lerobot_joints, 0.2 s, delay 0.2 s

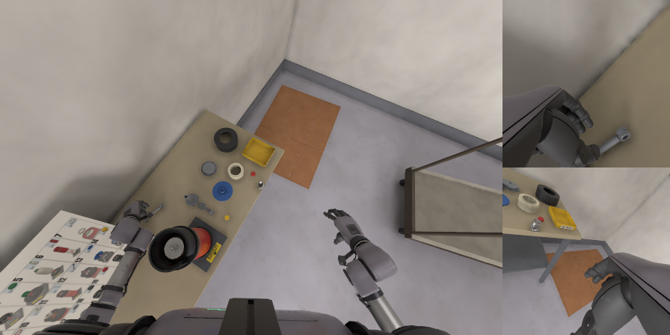R joints -53 35 131 7 -38 22, 229 -339 172, 0 0 -100, 99 15 0, 96, tips 15 -12 123, 26 105 124, 5 106 125, -16 106 122, -40 102 103. L joints -31 33 94 -7 -39 71, 292 517 72, 3 -4 -100, -74 -67 0, 26, tips 15 -27 124, 22 -67 125, 5 -68 125, -11 -40 66, -27 -38 59. Torso joints 558. Base. Camera 214 1 924, 35 1 -94, 2 -100 0
{"right_j1.pos": -53.3, "right_j2.pos": 34.7, "right_j3.pos": 131.2, "right_j4.pos": 7.0, "right_j5.pos": -38.3, "right_j6.pos": 22.3, "right_grip.pos": 100, "right_thumb_x.pos": 15.0, "right_thumb_y.pos": -12.1, "right_thumb_z.pos": 123.1, "right_index_x.pos": 25.9, "right_index_y.pos": 105.4, "right_index_z.pos": 124.4, "right_middle_x.pos": 5.0, "right_middle_y.pos": 106.3, "right_middle_z.pos": 125.3, "right_ring_x.pos": -16.1, "right_ring_y.pos": 106.2, "right_ring_z.pos": 121.7, "right_little_x.pos": -39.7, "right_little_y.pos": 102.0, "right_little_z.pos": 103.2, "left_j1.pos": -31.3, "left_j2.pos": 33.4, "left_j3.pos": 94.0, "left_j4.pos": -6.5, "left_j5.pos": -39.0, "left_j6.pos": 71.4, "left_grip.pos": 27, "left_thumb_x.pos": 15.3, "left_thumb_y.pos": -26.6, "left_thumb_z.pos": 124.3, "left_index_x.pos": 22.3, "left_index_y.pos": -67.3, "left_index_z.pos": 125.4, "left_middle_x.pos": 5.0, "left_middle_y.pos": -67.5, "left_middle_z.pos": 125.2, "left_ring_x.pos": -11.3, "left_ring_y.pos": -40.3, "left_ring_z.pos": 66.0, "left_little_x.pos": -27.1, "left_little_y.pos": -37.8, "left_little_z.pos": 59.2, "t1.pos": 557.9, "forward.pos": 0.0, "left.pos": 0.0, "turn_left.pos": 0.0}

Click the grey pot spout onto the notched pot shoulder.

{"right_j1.pos": -53.3, "right_j2.pos": 34.7, "right_j3.pos": 131.1, "right_j4.pos": 7.0, "right_j5.pos": -38.3, "right_j6.pos": 22.3, "right_grip.pos": 100, "right_thumb_x.pos": 15.0, "right_thumb_y.pos": -12.0, "right_thumb_z.pos": 123.1, "right_index_x.pos": 25.9, "right_index_y.pos": 105.4, "right_index_z.pos": 124.4, "right_middle_x.pos": 5.0, "right_middle_y.pos": 106.3, "right_middle_z.pos": 125.3, "right_ring_x.pos": -16.1, "right_ring_y.pos": 106.2, "right_ring_z.pos": 121.8, "right_little_x.pos": -39.7, "right_little_y.pos": 102.0, "right_little_z.pos": 103.2, "left_j1.pos": -30.2, "left_j2.pos": 32.0, "left_j3.pos": 91.9, "left_j4.pos": -7.4, "left_j5.pos": -37.8, "left_j6.pos": 70.7, "left_grip.pos": 27, "left_thumb_x.pos": 15.4, "left_thumb_y.pos": -27.0, "left_thumb_z.pos": 124.3, "left_index_x.pos": 21.9, "left_index_y.pos": -66.9, "left_index_z.pos": 125.4, "left_middle_x.pos": 5.0, "left_middle_y.pos": -67.6, "left_middle_z.pos": 125.2, "left_ring_x.pos": -11.4, "left_ring_y.pos": -40.3, "left_ring_z.pos": 65.6, "left_little_x.pos": -27.3, "left_little_y.pos": -37.9, "left_little_z.pos": 58.9, "t1.pos": 557.9, "forward.pos": -0.1, "left.pos": -0.2, "turn_left.pos": 0.0}
